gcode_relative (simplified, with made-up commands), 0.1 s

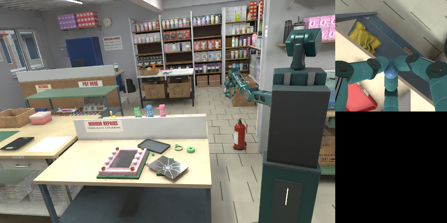R 628 413 290, 15 9 -98, -89 -42 -18, 10, tips 0 -13 150, 11 6 151, -13 7 151. Base. Camera -1127 117 827, 84 43 -35, 42 -90 -9

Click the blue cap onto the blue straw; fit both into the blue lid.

G91 G1 X0.0 Y0.0 Z0.0 A0.0 B0.0 C0.0 S36.6
M100 (thumb) 0.0 -1.0 0.0
M100 (base) 21.7 0.4 2.2
